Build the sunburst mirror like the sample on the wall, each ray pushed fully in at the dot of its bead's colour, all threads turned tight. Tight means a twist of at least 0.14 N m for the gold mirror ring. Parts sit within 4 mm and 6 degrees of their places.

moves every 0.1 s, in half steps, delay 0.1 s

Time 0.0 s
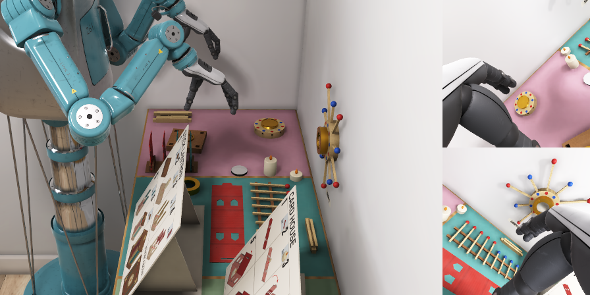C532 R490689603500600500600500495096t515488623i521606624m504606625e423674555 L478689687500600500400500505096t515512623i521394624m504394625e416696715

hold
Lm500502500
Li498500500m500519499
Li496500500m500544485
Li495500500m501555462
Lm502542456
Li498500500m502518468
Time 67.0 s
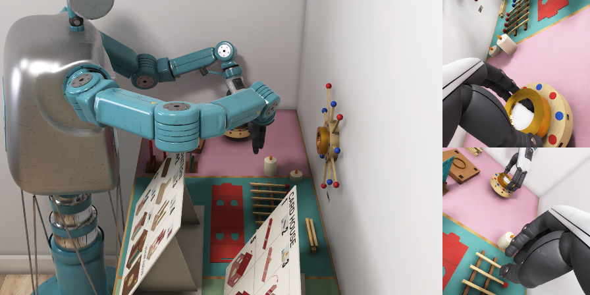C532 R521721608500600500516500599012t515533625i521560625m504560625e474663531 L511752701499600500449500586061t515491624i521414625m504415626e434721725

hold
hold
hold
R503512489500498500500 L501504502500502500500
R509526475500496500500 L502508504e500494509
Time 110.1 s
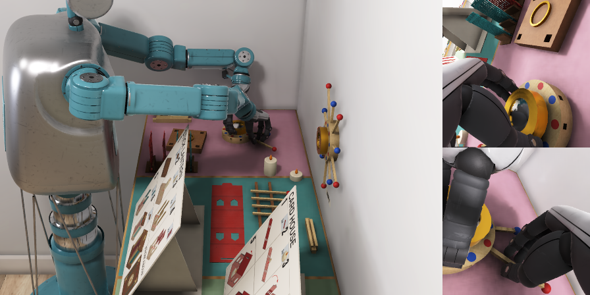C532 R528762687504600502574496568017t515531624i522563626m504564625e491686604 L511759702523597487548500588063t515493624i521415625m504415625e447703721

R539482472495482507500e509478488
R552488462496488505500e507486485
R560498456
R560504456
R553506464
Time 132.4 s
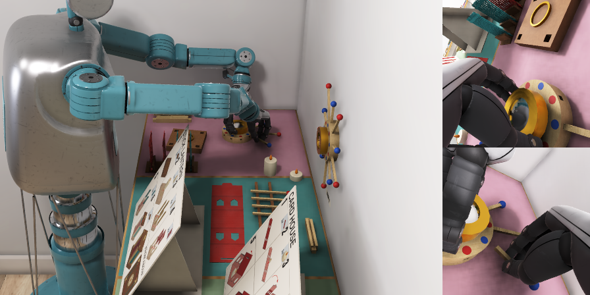C532 R528763687506600506567492574000t515540623i520555625m504554625e491685603 L512759702522597487548501588062t515493625i521415625m504416625e449702720

R501506502
hold
hold
R496504502500494496500
R491506505499490494500
R491504505499492494500
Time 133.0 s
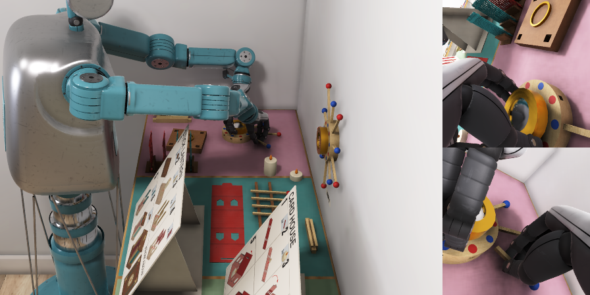C532 R527764688508599506564490576000t515540623i520555625m504554625e491686603 L512759702522597487548501588062t515493625i521415625m504416625e449702720

R494502506
R497502504
R497502506
R497502506
R496502505
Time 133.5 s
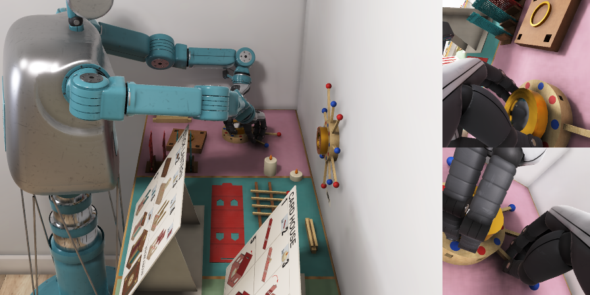C532 R526764689510599506562489577000t515540623i520555625m504554625e491687604 L512759702522597487548501588062t515493625i521415625m504416625e449702720

R497502504
R496502505t502518493m500492496
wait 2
R498502501t502513495i500491496m500494497
R500502500t501505499i500497499m500498499
Rt500499500i500501500m500501500
R500502500t500499500i500501500m501501500
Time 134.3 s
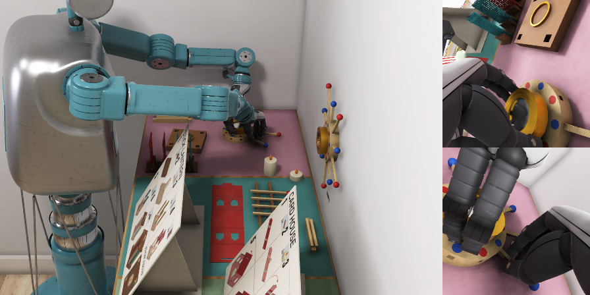C532 R525764689510599506562489577003t515538624i521557625m503556626e491687604 L512759702522597487548501588062t514493625i521415625m504416625e449702720

Rt500498500i500502500m501502500
R502502499498502501500t500498500i500502500m500502500
R507496496496504505500t500494500i500505500m500507500
R514488492494506510500t500493500i500508500m500509499
R530482484493508513500i500506500m500506499
R544482472492508514500i500502500m500502500
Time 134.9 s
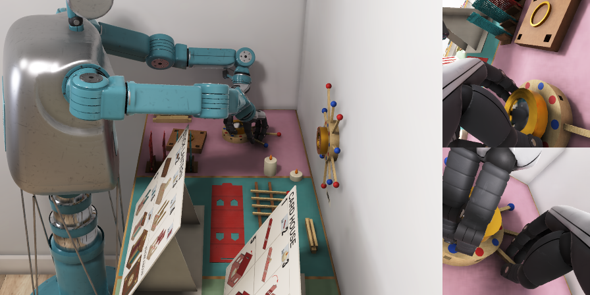C532 R527762688505600503565494576017t515532624i521564625m504564625e491684604 L512759702522597487548501588062t514493625i521415625m504416625e449702720

R553490464494504510500t501498500e503488494
R555500463
R548510476
R538520491
R525522504
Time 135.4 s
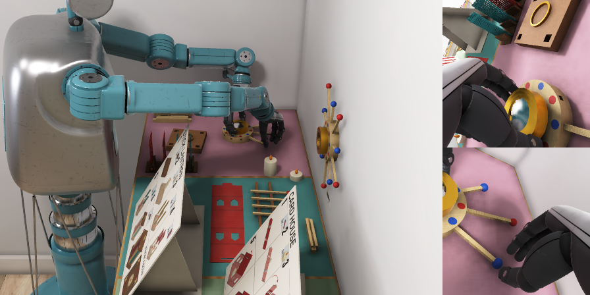C532 R539761680499600500567501574020t515530624i521564625m504564625e491686604 L512759702522597487548501588062t514493625i521415625m504416625e449702720

R515518507
R508510507
R504506503
hold
hold
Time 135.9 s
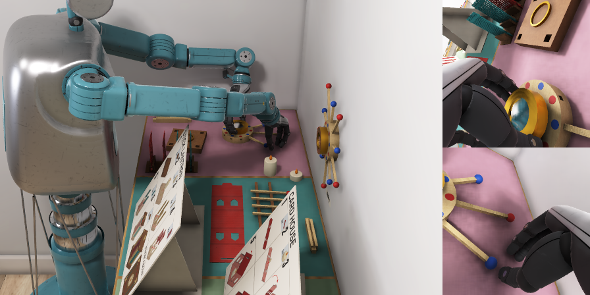C532 R542764681499600500567501574020t515530624i521564625m504564625e489689607 L512759702522597487548501588062t514493625i521415625m504416625e449702720

hold
R497502504500502500500
R495502507502502499500
R491502509
R489502513
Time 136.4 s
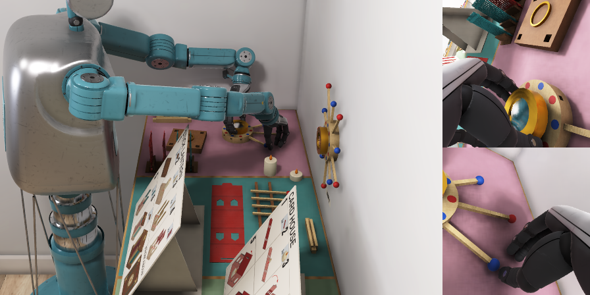C532 R541764682500600501568500573020t515530624i521564625m504564625e489688607 L512759702522597487548501588062t514493625i521415625m504416625e449702720

R487502514
R486502517t501500501
R485500518t504500501
R481500519t506500501
R478502521t510501501
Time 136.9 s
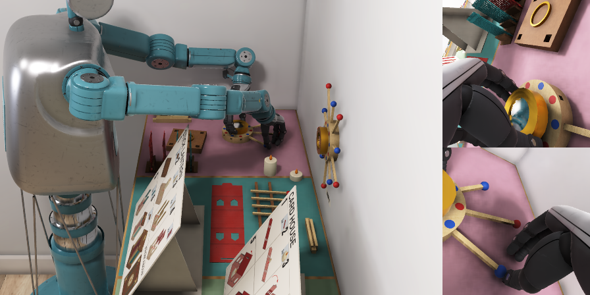C532 R539764684501600500568499573021t508528624i521564625m504564625e489688608 L512759702521597487548501588062t515493625i521415625m504416625e449702720

R478502523t512502500
R478502523t514503500
R480502522t515503500
R485502518t515503500
Rt515503500
